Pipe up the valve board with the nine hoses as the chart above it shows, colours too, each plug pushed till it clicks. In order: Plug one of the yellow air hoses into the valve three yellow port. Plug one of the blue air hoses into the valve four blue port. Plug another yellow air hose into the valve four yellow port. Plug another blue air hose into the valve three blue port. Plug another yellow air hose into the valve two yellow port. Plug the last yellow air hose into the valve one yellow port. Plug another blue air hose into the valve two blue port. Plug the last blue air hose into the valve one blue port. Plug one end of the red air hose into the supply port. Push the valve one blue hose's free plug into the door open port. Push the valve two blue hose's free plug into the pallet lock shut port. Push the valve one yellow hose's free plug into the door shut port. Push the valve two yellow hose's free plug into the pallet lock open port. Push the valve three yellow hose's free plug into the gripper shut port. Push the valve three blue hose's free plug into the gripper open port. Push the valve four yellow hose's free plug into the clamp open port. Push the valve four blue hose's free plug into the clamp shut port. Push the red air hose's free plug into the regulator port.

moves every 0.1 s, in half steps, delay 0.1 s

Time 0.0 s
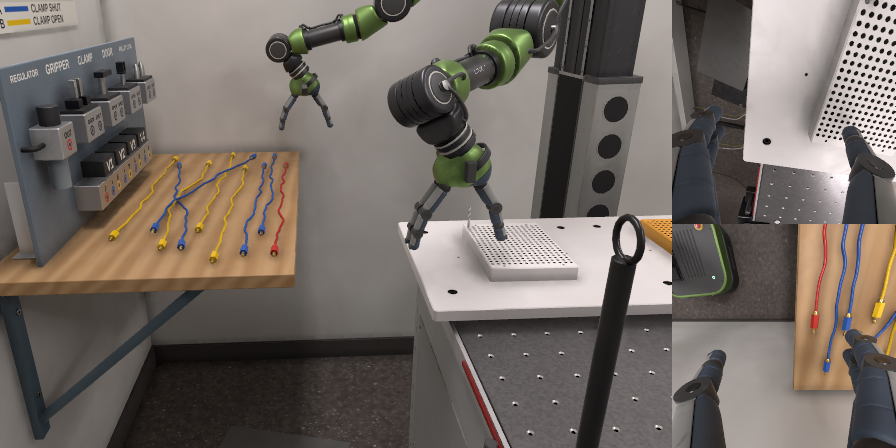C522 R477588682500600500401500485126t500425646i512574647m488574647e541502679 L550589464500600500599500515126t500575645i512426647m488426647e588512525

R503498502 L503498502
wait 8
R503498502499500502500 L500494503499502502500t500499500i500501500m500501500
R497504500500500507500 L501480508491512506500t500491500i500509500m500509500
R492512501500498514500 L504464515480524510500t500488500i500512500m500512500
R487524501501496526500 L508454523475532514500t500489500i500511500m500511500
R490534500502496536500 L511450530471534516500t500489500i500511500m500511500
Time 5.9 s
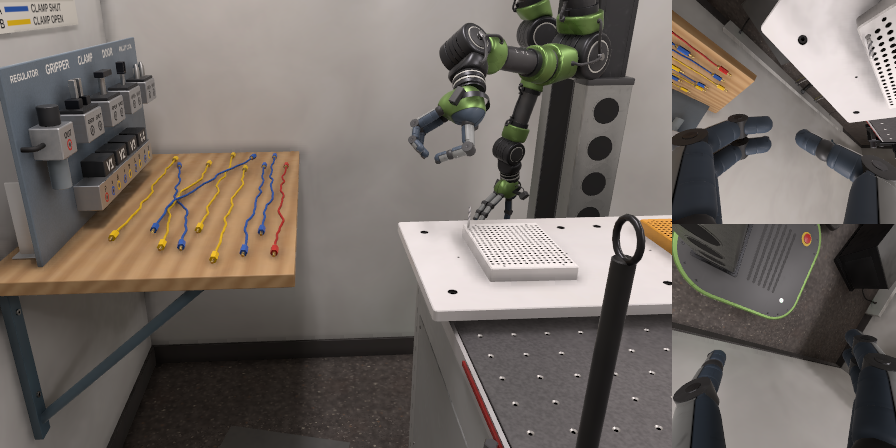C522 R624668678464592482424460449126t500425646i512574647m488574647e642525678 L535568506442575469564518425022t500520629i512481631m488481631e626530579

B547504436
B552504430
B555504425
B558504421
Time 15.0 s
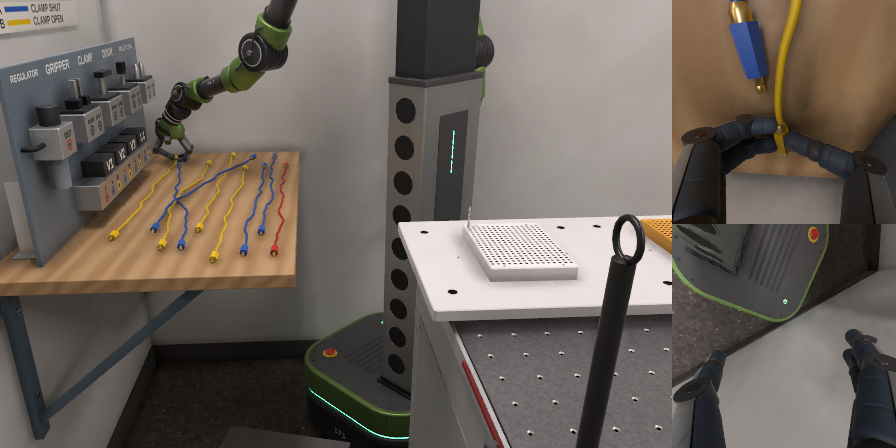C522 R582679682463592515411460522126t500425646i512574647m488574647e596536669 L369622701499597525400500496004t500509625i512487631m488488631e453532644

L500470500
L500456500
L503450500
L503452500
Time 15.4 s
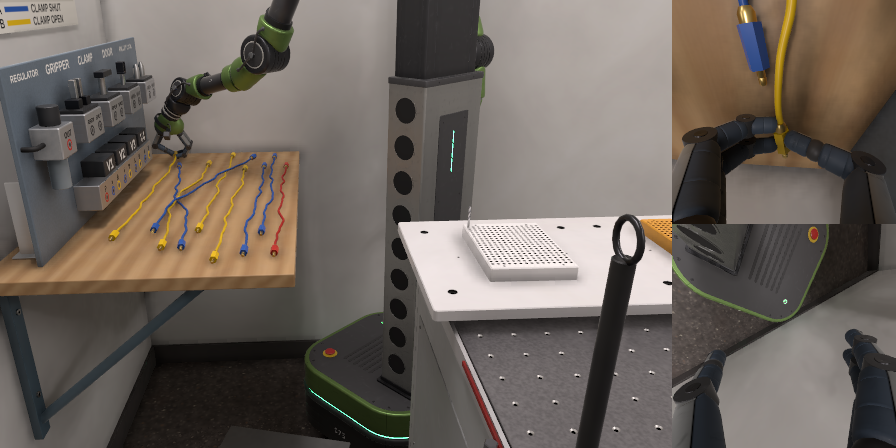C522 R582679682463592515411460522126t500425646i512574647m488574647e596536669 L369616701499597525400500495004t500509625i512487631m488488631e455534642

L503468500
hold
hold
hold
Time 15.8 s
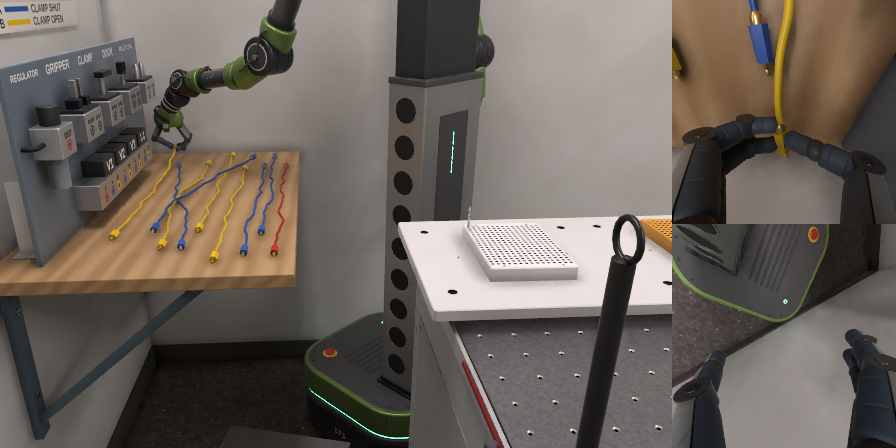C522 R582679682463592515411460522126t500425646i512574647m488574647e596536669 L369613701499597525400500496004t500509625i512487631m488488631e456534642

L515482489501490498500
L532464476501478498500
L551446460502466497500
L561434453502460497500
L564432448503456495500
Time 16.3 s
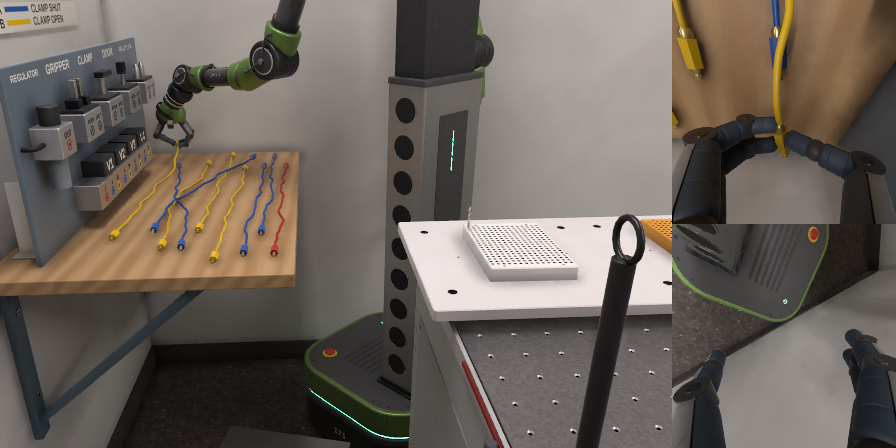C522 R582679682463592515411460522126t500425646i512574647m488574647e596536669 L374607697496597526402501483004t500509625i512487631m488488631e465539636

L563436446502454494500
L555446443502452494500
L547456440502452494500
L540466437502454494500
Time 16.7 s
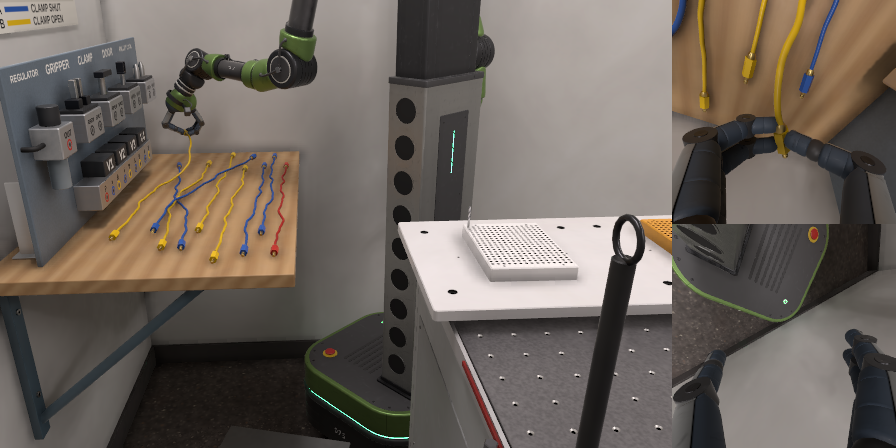C522 R582679682463592515411460522126t500425646i512574647m488574647e596536669 L384596687492596526410504457004t500509625i512487631m488487631e475542630

L535474434502454494500
L529484432501454496500
L523492430501452496500
L518498430501454496500
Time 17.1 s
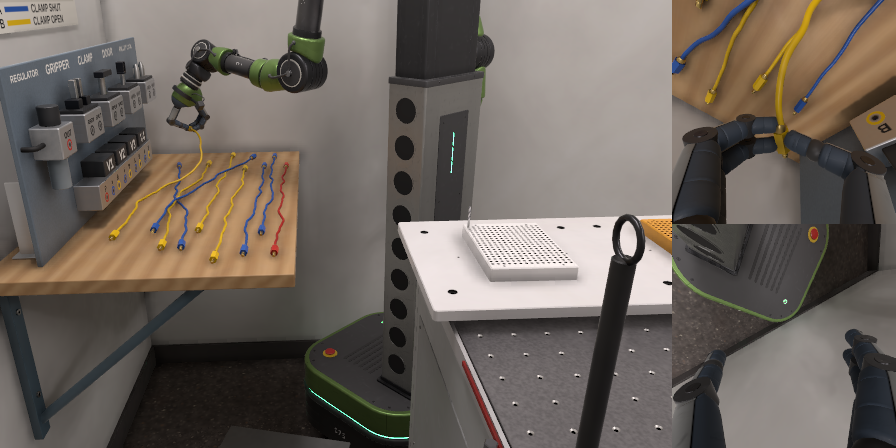C522 R582679682463592515411460522126t500425646i512574647m488574647e596536669 L389592676488596525425507434004t500509625i512487631m488487631e481543625

L515502427502454494500
L512504428502454494500
L512506428502454494500
L507512424501454496500
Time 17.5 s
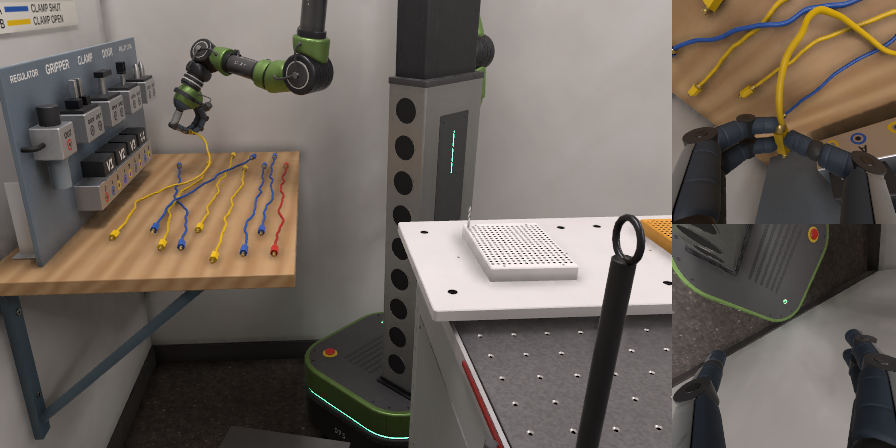C522 R582679682463592515411460522126t500425646i512574647m488574647e596536669 L391593664484596522446510417004t500509625i512487631m488487631e484544623

L498518420501454496500
L483536414501456496500
L463554410501460496500
L447566413501468496500
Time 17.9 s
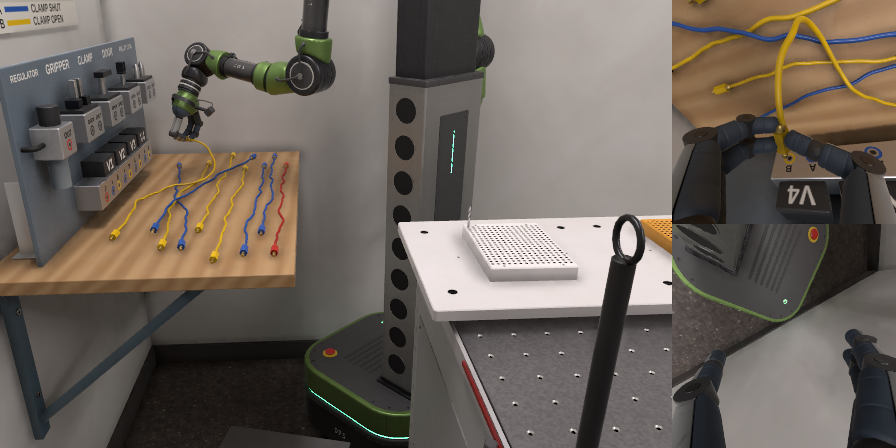C522 R582679682463592515411460522126t500425646i512574647m488574647e596536669 L390597650481596519470512406004t500509625i512487631m488487631e484544622

L435568422500474497500
L433550445
L439528469500492500500
L459510485
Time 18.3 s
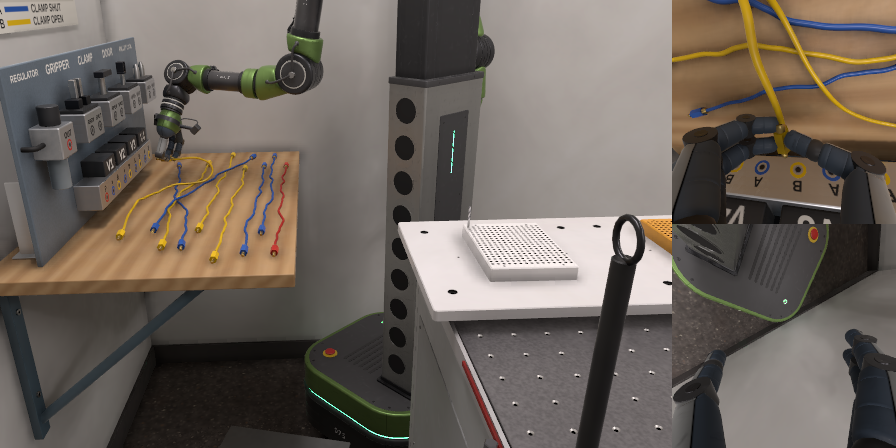C522 R582679682463592515411460522126t500425646i512574647m488574647e596536669 L379607638481597516483513402004t500509625i512487631m488487631e474542623

L479502495
hold
hold
hold
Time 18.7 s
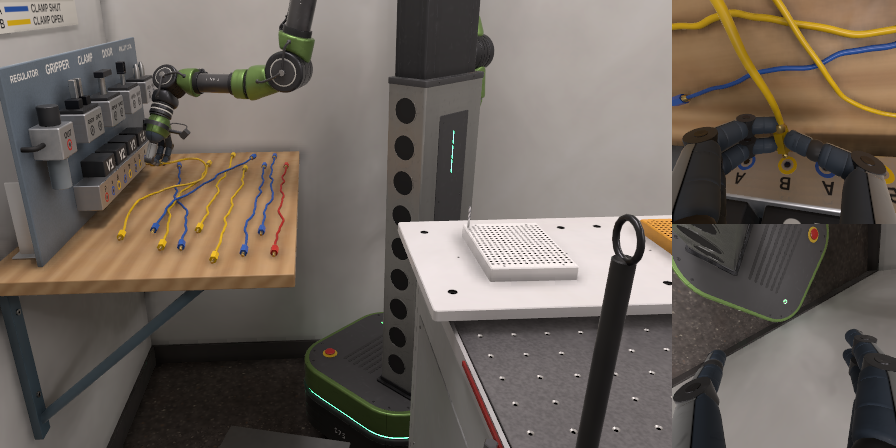C522 R582679682463592515411460522126t500425646i512574647m488574647e596536669 L375608637481597517484514402004t500509625i512487631m488487631e471542624

hold
hold
hold
hold
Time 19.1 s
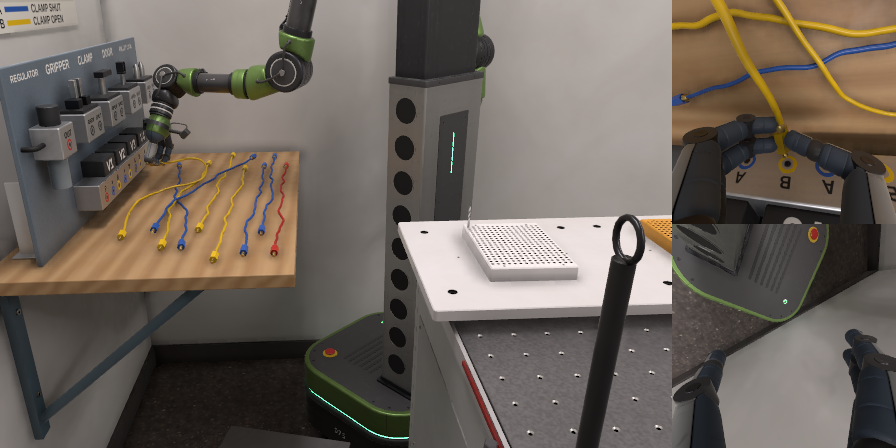C522 R582679682463592515411460522126t500425646i512574647m488574647e596536669 L375608637481597516484513402004t500509625i512487631m488487631e471542624

hold
hold
L492498497499498502500
L483500496
L478500497
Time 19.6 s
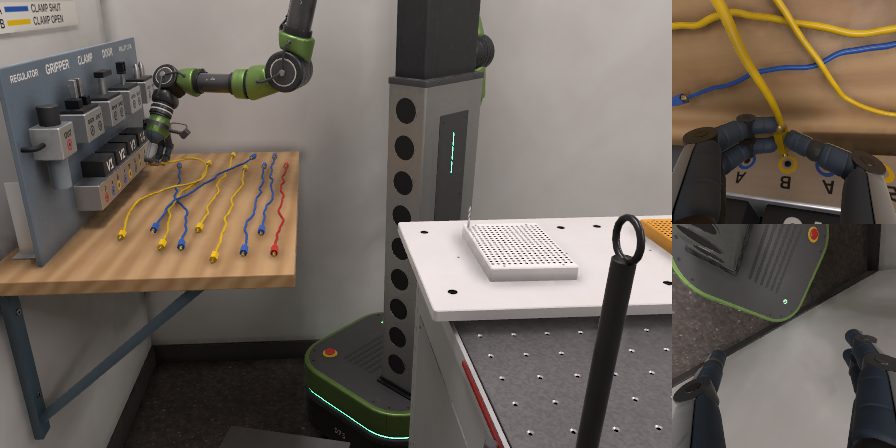C522 R582679682463592515411460522126t500425646i512574647m488574647e596536669 L374608637480597516484513402004t500509625i512487631m488487631e470542624

L480500498500500503500
L480498498
L481498499
L484498498500500500500
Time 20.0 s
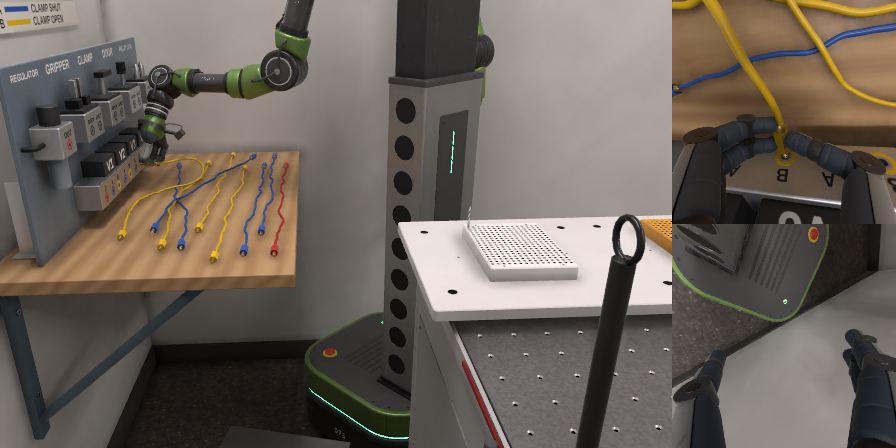C522 R582679682463592515411460522126t500425646i512574647m488574647e596536669 L370608637479596516485513402004t500509625i512487631m488487631e468541624

L481498499
L480498498
L481498499
L478498499
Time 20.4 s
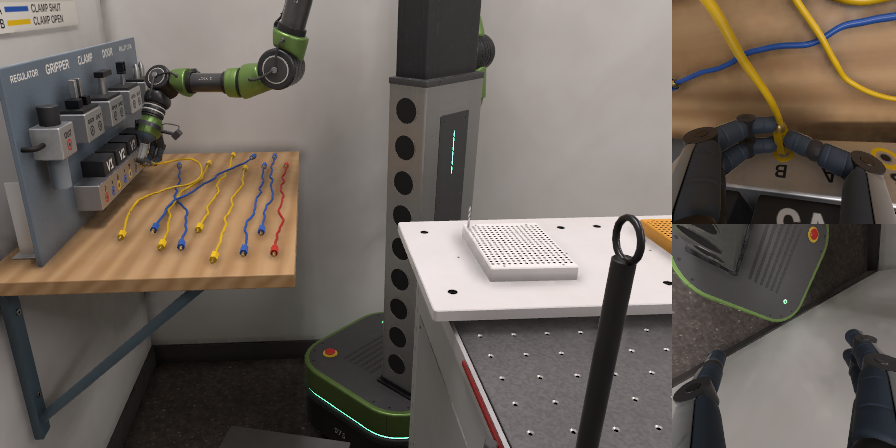C522 R582679682463592515411460522126t500425646i512574647m488574647e596536669 L369608636480597516485513402004t500508625i512487631m488487631e465540625

L476498500
L473498500
L471498499
hold
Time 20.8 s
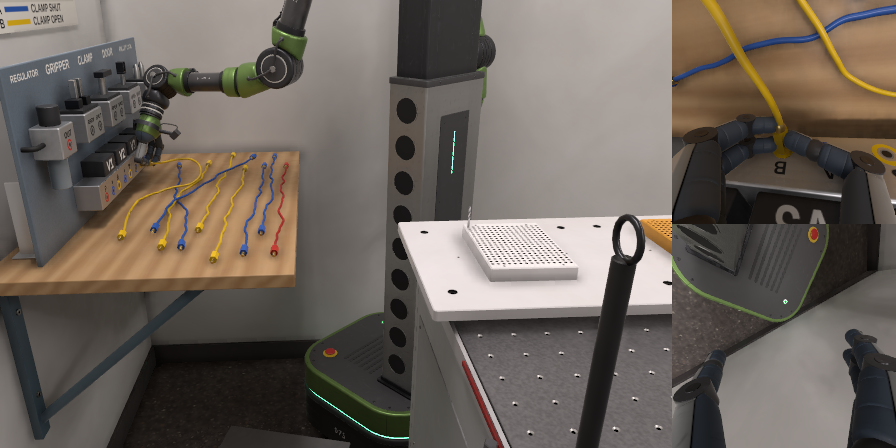C522 R582679682462592515411460522126t500425646i512574647m488574647e596536669 L368608636480597516485513402004t500508625i512487631m488487631e464540625

hold
L487498501
L494498501
L502498501
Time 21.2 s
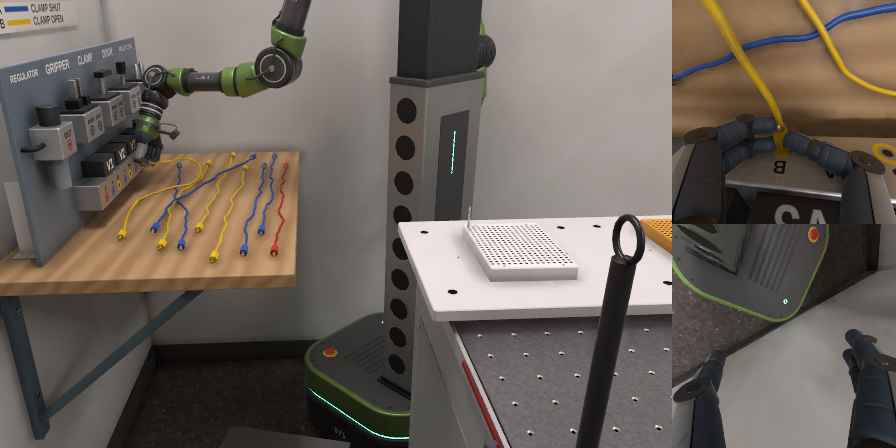C522 R582679682462592515411460522126t500425646i512574647m488574647e596536669 L368608636479597516485513402004t500508625i512487631m488487631e464540625

L508498503
L509498501
hold
hold
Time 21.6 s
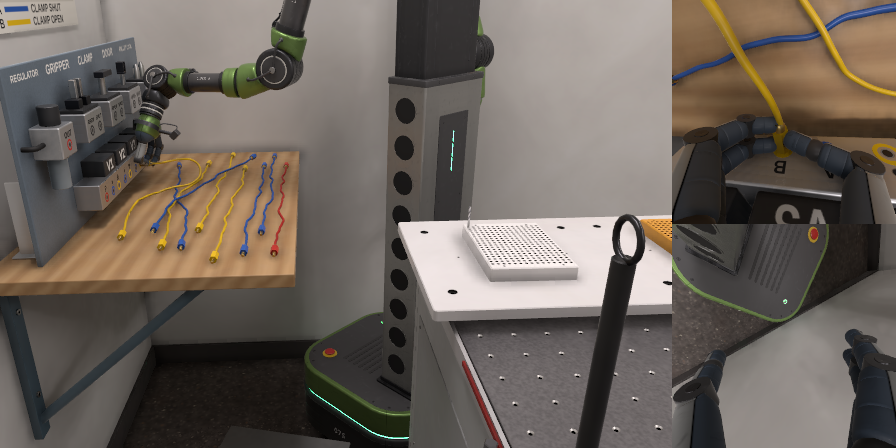C522 R582679682463592515411460522126t500425646i512574647m488574647e596536669 L368608636479596516485513402004t500508625i512487631m488487631e466540625

hold
L504498501t500487492i500514491m500516491
L500498500t500489494i500513492m500514492
Lt500493497i500509494m500510494
Lt500502501i500502497m500503497
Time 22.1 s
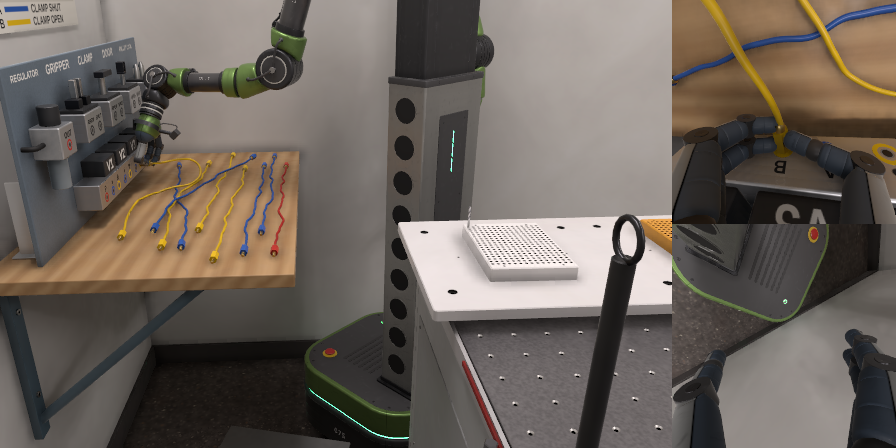C522 R582679682463592515411460522126t500425646i512574647m488574647e596536669 L368608636479597516485513402004t500509626i512487631m488487632e465540625

Lt500508504i500497499m500497499
Lt500509504i500496499m500496499
Lt500509504i500497499
hold
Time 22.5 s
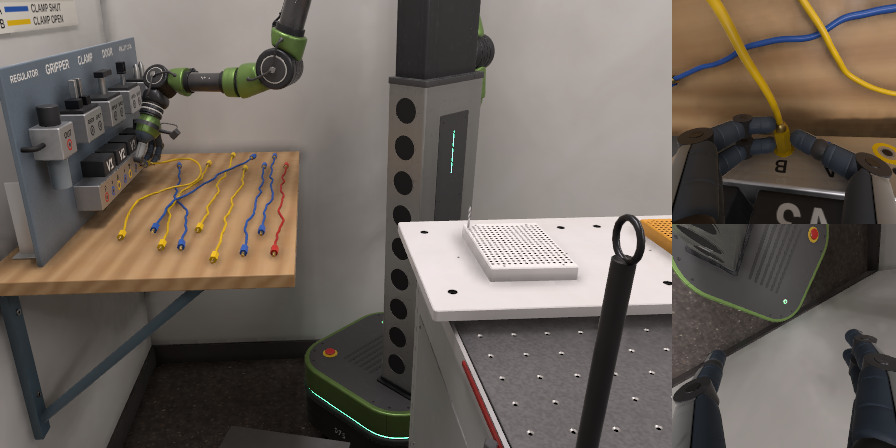C522 R582679682463592515411460522126t500425646i512574647m488574647e596536669 L368608637479597516485513402016t500517630i512484631m488484630e465540625

Lt500501500
L503496500
L510478500
L519462504500504500500t500502500i500498500m500498500
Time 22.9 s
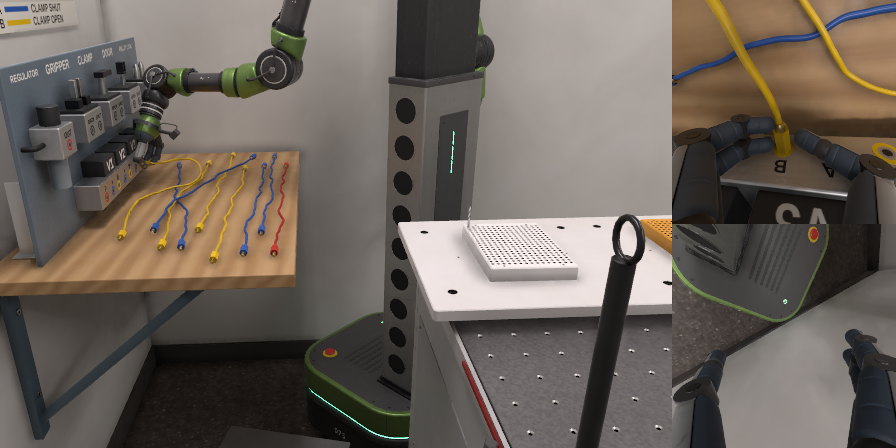C522 R582679682463592515411460522126t500425646i512574647m488574647e596536669 L368607636479596516485513402018t500518630i512483630m488483631e465540625

L531468532499516502500
L541486563498530503500
L547506590497540505500
L545516599497544505500
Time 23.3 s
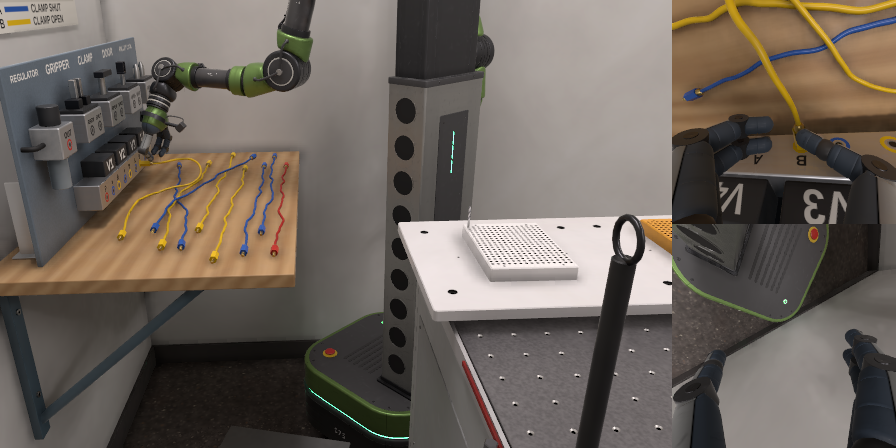C522 R582679682463592515411460522126t500425646i512574647m488574647e596536669 L374604645480596518471511405022t500521630i512481630m488481631e472542625

L539518597497546505500
L529518587498548503500
L518516574498548503500
L509514563499548504500
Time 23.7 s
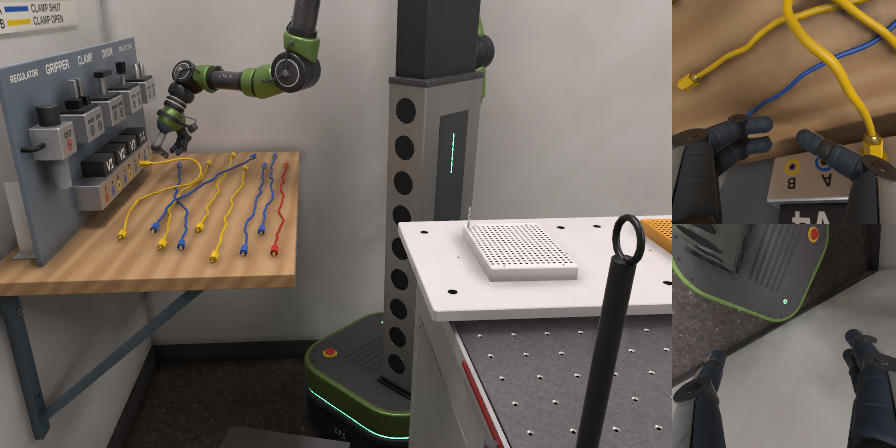C522 R582679682463592515411460522126t500425646i512574647m488574647e596536669 L380607660483596520446508416022t500521630i512481630m488481631e476542626

L502512556498548506500
L498510550498548506500
L494508550497548505500
L494508547497548505500
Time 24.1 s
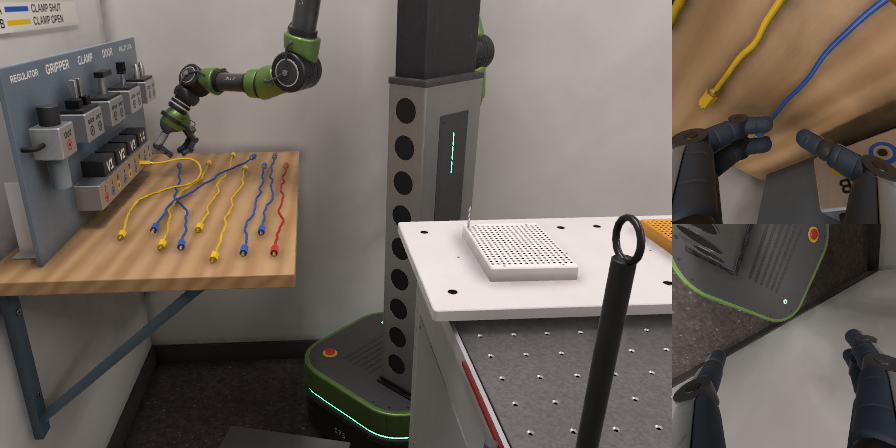C522 R582679682463592515411460522126t500425646i512574647m488574647e596536669 L380609669487596523425505435022t500521630i512481630m488481631e475542627

L492508546497548505500
L492510546498548506500
L493510544498548506500
L493508541498544506500
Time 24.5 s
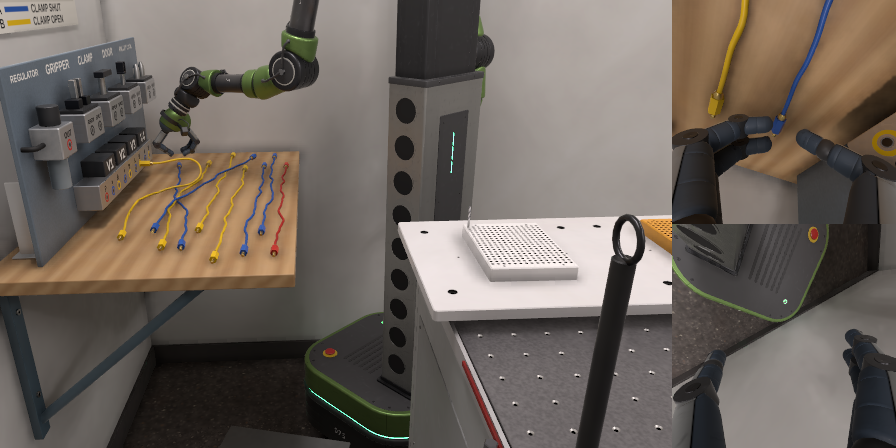C522 R582679682463592515411460522126t500425646i512574647m488574647e596536669 L378611677491597524409502458022t500521630i512481630m488481631e473542629

L493506534499536504500
L497504525499526502500
L500502514
hold
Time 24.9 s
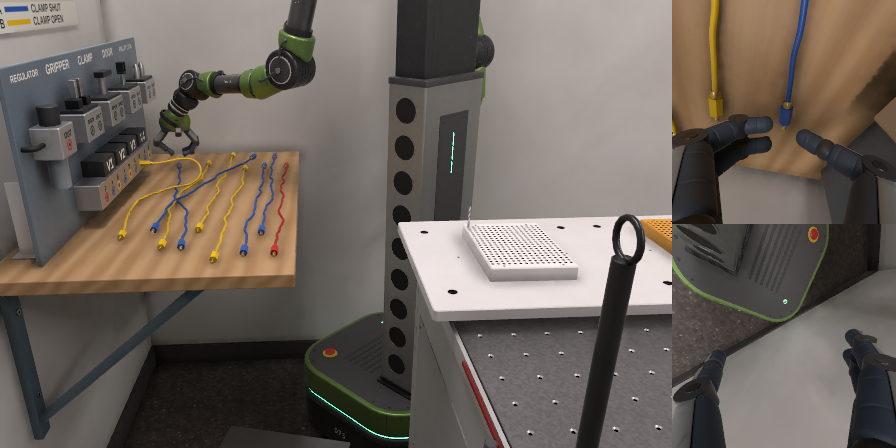C522 R582679682463592515411460522126t500425646i512574647m488574647e596536669 L378612682494597525403500475022t500521630i512481630m488481631e471541630

hold
hold
L500520497
L500540497
L500548497
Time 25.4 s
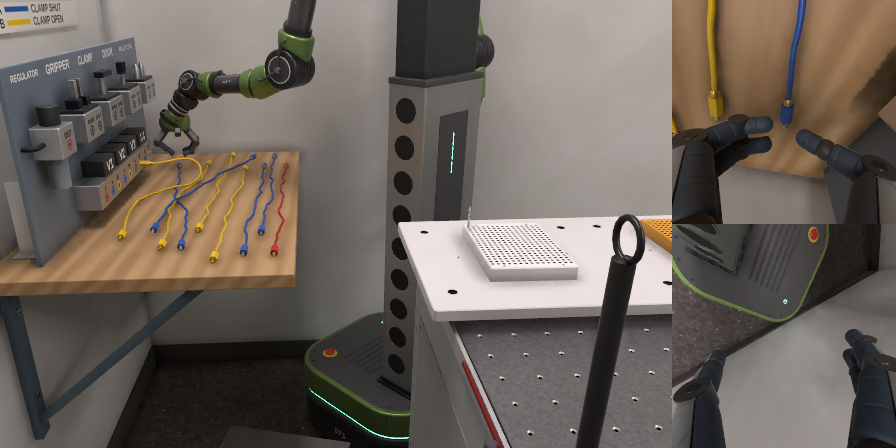C522 R582679682463592515411460522126t500425646i512574647m488574647e596536669 L378614682494597525403500475022t500521630i512481630m488481631e470541631

L500540497
L501532496
L501526498
L503518500
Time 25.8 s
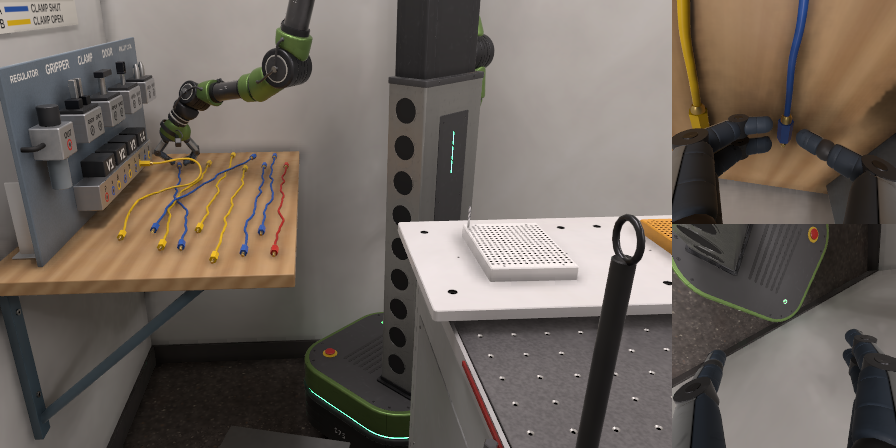C522 R582679682463592515411460522126t500425646i512574647m488574647e596536669 L377621682494597525403500475022t500521630i512481630m488481631e469540631

hold
hold
Lt500495500i500503501m500504500
Li500504501m500505500
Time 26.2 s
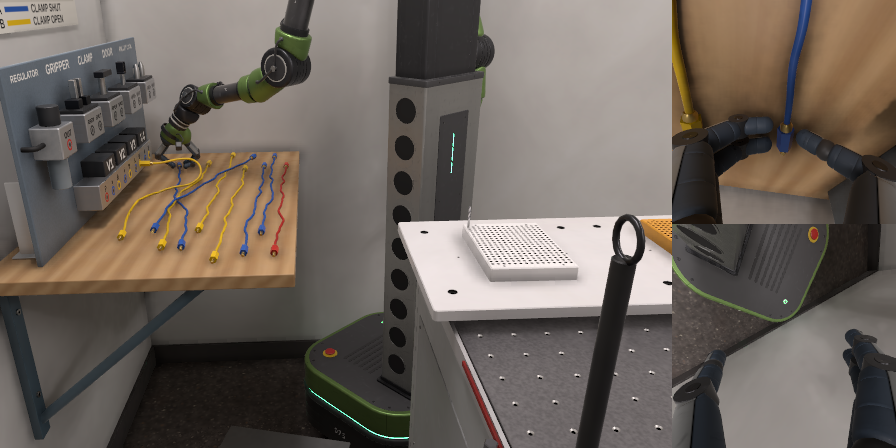C522 R582679682463592515411460522126t500425646i512574647m488574647e596536669 L377622682494597525403500475021t500520630i512482630m488482631e468540632

Lt500495500i500504501m500505500
Lt500495500i500504501m500505500
Lt500495500i500504501m500505500
Lt500499500i500504501m500502500
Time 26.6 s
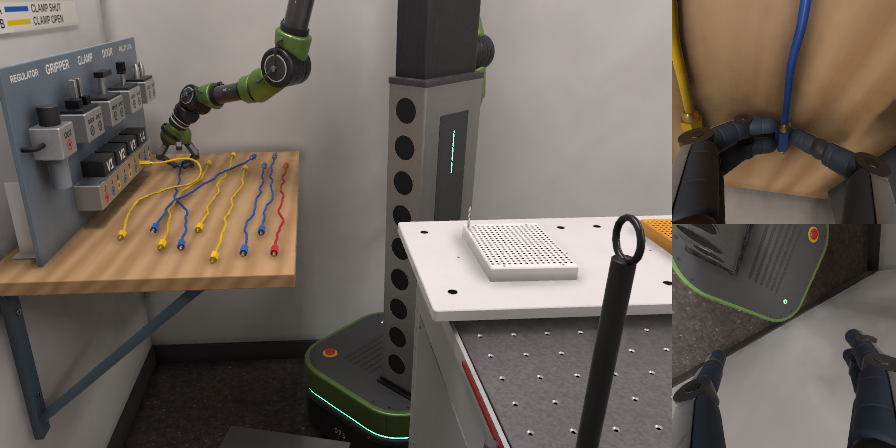C522 R582679682463592515411460522126t500425646i512574647m488574647e596536669 L377622682494597525403500475010t500514630i512486630m488487631e468540632

Lt500496497i500502499m500503498
L501502498t500488491i500508495m500509494
Lt500481485i500513492m500514491
Lt500480485i500515491m500516490
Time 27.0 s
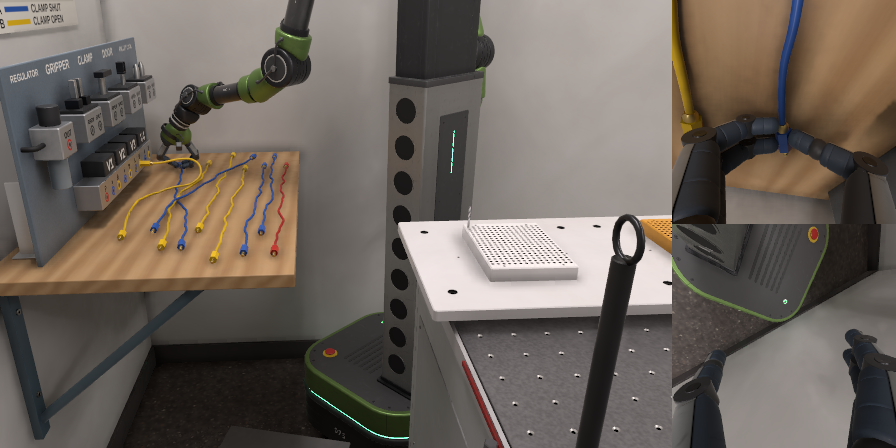C522 R582679682463592515411460522126t500425646i512574647m488574647e596536669 L377622682494597525403500475006t500510626i512487630m488488631e468540632

Lt500483488
L501494498
L501486498
L500470500t500486491i500515491m500516490
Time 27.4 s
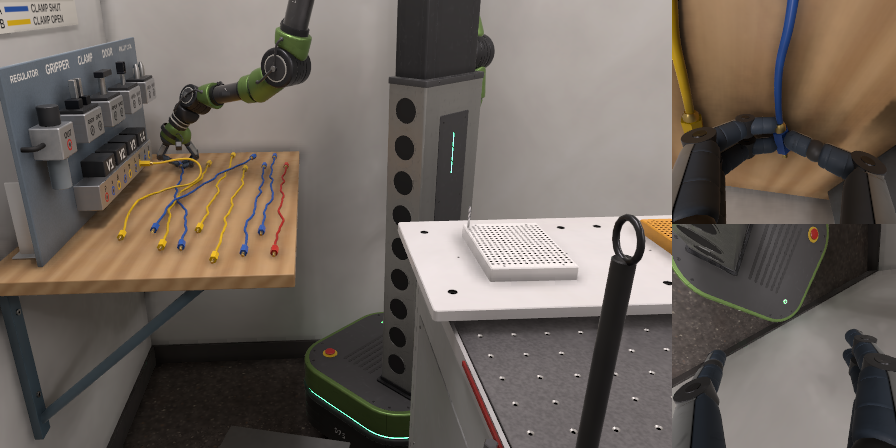C522 R582679682463592515411460522126t500425646i512574647m488574647e596536669 L377621682494597525403500475005t500509625i512487630m488487631e469540631

L500458500t500489494i500512493m500513492
L502452501t500490495m500513493
L503454500
L503468500
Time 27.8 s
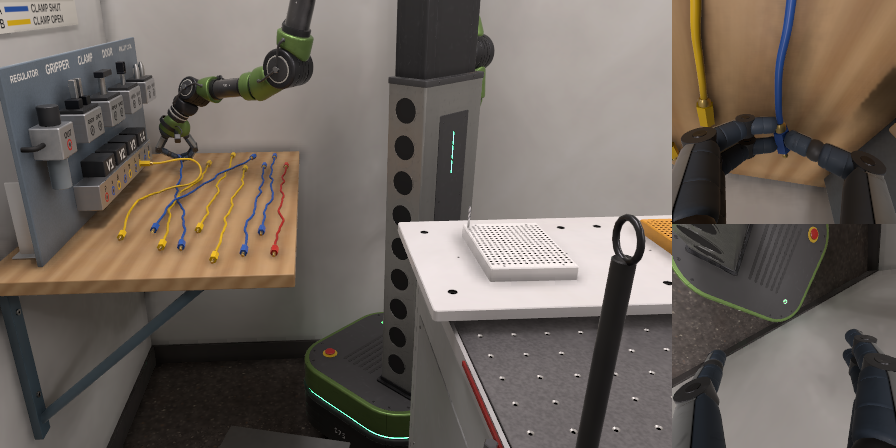C522 R582679682463592515411460522126t500425646i512574647m488574647e596536669 L377614682494597525403500475005t500509626i512487631m488487631e471541630

hold
hold
hold
hold
L502496494498490503500
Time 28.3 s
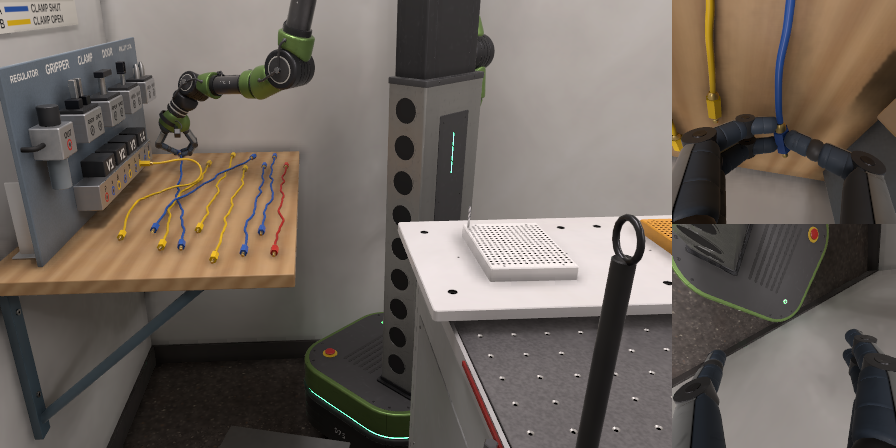C522 R582679682463592515411460522126t500425646i512574647m488574647e596536669 L377612682494597525403500475005t500509626i512487631m488487631e471541630

L503496490495478504500
L504496483490468503500
L506496482488460503500
L503496478487456505500
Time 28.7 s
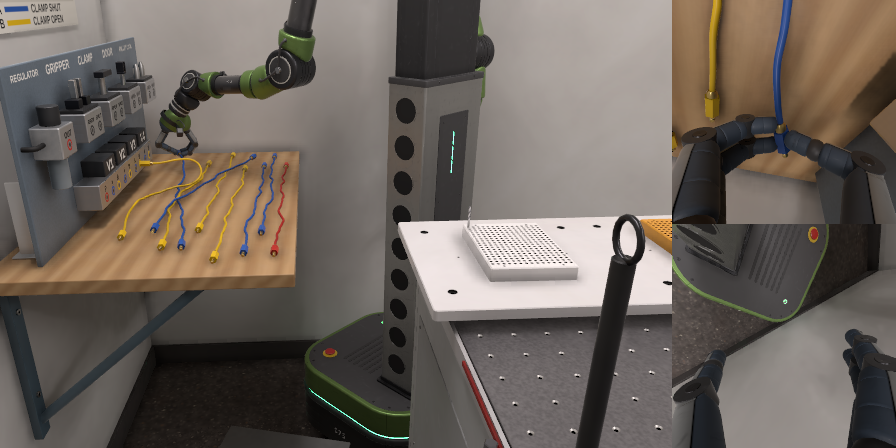C522 R582679682463592515411460522126t500425646i512574647m488574647e596536669 L377612680490597521407498463005t500509626i512487631m488487631e472541631

L505494476487456505500
L504494473487456505500
L505492469487456505500t500488493m500513492
L504492466487454505500
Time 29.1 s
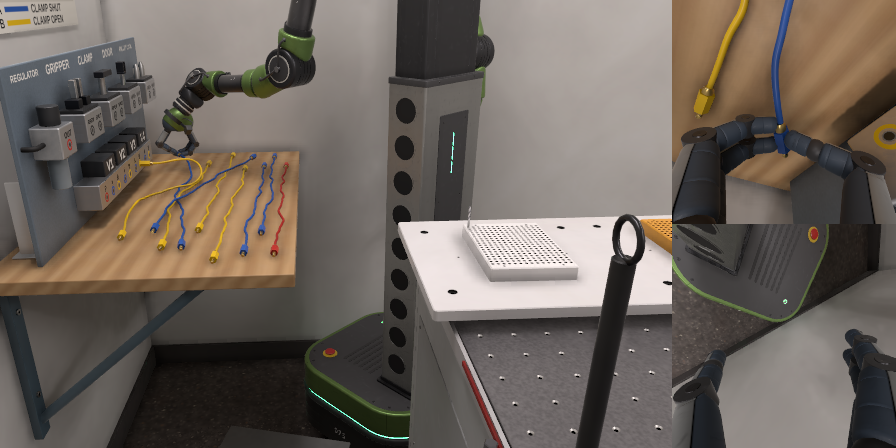C522 R582679682463592515411460522126t500425646i512574647m488574647e596536669 L378611676483598510420491441005t500509626i512487631m488487631e471541633

L506492460487454505500
L506492457487454505500t500489494i500512493
L506492453487456505500
L506492450487456505500
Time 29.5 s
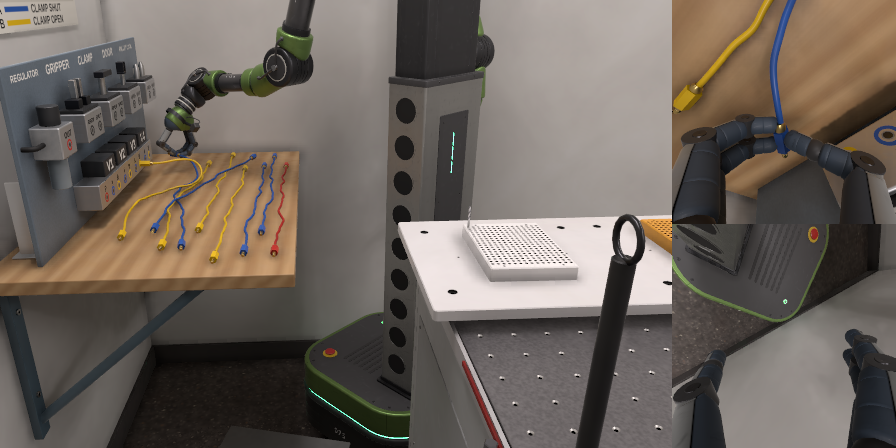C522 R582679682463592515411460522126t500425646i512574647m488574647e596536669 L378610669478598497439484423005t500509626i512487631m488487631e469540635

L507492446486456502500
L507490446486456502500
L506490443486454502500
L505490445487454505500
